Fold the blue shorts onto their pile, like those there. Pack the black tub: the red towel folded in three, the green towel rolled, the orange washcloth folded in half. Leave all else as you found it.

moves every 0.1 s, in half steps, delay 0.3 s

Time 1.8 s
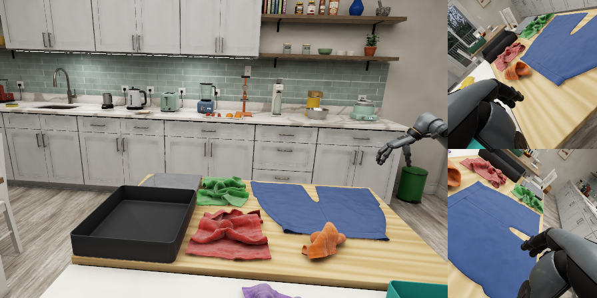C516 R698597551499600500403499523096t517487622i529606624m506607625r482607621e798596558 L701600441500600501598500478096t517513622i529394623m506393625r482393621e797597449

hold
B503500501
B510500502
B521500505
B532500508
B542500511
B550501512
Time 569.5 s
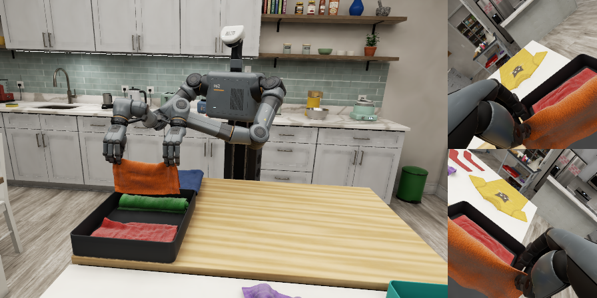C516 R402588506500600495492495400002t515541621i525559624m506560624r487554621e416571617 L453590502500600495508505600000t518457621i525440625m506441624r487445621e539572547

R498506464496500500500 L498508464496500500500
R498510460495500501500 L499510458495500501500
R498512460495500501500 L497512457495500501500
R497514461493500500500 L496512459493500500500
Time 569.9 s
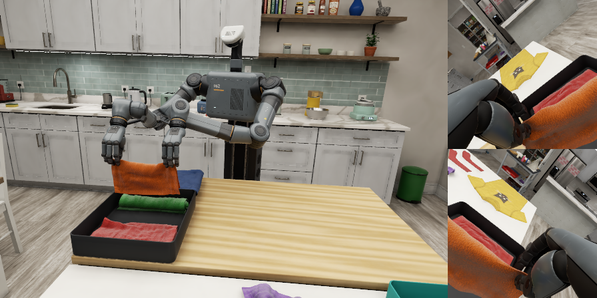C516 R402589502500600493492493401002t515541621i525559624m506560624r487554621e417570613 L453590498500600494508506599000t518457621i525440625m506441624r487445621e540570544

R496516463 L497516461493500500500
R495518465495500501500 L498518464495500501500
R500520465493502500500 L497520466495502501500
R499522467493502500500 L499520467495502501500
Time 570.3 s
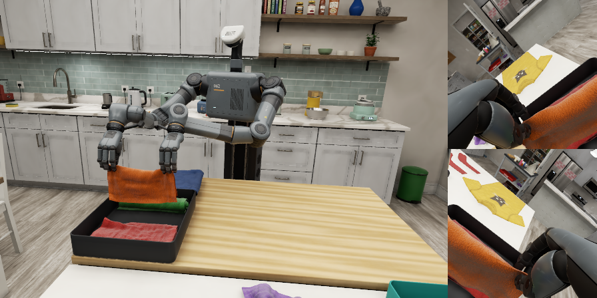C516 R401592493499599490493490401002t515541621i525559624m506560624r487554621e419567608 L452594489500599489508511599000t518457621i525440625m506441624r487445621e539568543

R498524468495500501500 L499524467493500500500
R498526468495500501500 L499528467493500500500
R498532468493500500500 L498532468493500500500
R497534470492500502500 L498534468493500500500
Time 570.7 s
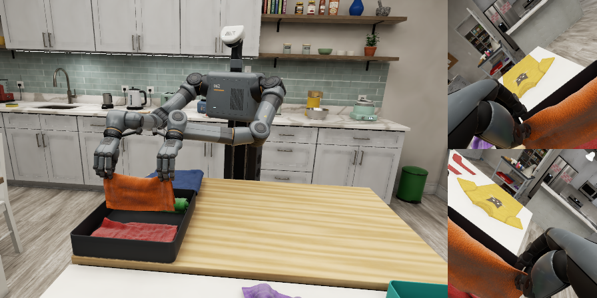C516 R401596486499599486492486401002t515541621i525559624m506560624r487554621e421566604 L452598482499599486508514599000t518457621i525440625m506441624r487445621e539568543

R498536476493500500500 L497534473495500501500
R499536481495500501500 L498534480495500501500e498496499
R500536493 L500534493e503496495
R501532505 L502532504e506504501
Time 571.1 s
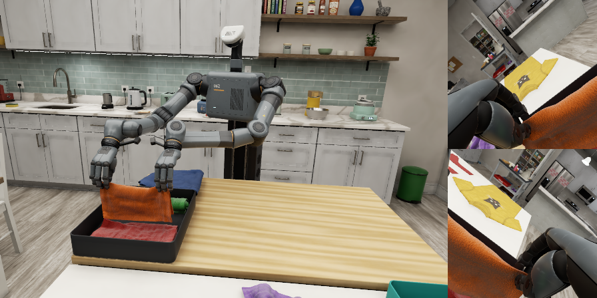C516 R400604479499598481493481402002t515541621i525559624m506560625r487554621e426564598 L451606474499598481508519598000t518457621i525440625m506441624r487445621e537567543

R502530520498500499500 L502530520e509512508
R502528532 L503530534
R503528539 L503530539
R503528539 L501530538
